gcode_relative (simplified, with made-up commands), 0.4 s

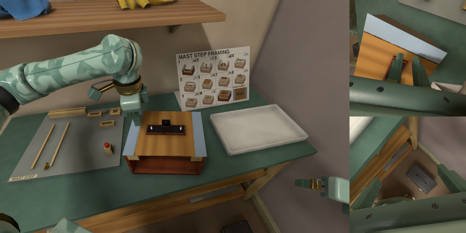R 442 -311 103, 42 1 -91, 0 -100 -1, 110. L 439 254 190, 2 1 -100, 85 53 2, 19. Base. Head 20 46. Camera 165 27 549, 65 24 -72, 34 -94 0

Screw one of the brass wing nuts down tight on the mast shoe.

T2 G91 G1 X4.5 Y87.9 Z-34.7 A0.3 B-0.7 C10.5 S19.0
